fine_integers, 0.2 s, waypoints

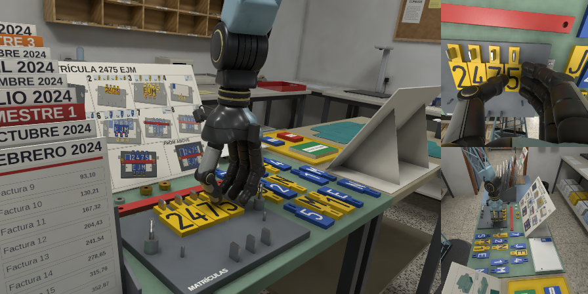R 636 165 51, 0 -1 -100, 23 -97 1, 22, tips 0 -23 175, 30 22 178, 0 22 178, -30 21 178. Base. Camera 97 511 335, 82 -49 -29, -49 -87 9
63595,16547,5063,31107,3662,-42,2168,0,-2341,17545,3034,2168,17815,0,2156,17782,-3034,2130,17804,0,0,0

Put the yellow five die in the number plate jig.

65135,15565,6324,30849,5395,-32,2554,0,-2572,17590,3034,2299,17808,0,2276,17773,-3034,2241,17799,0,1,1
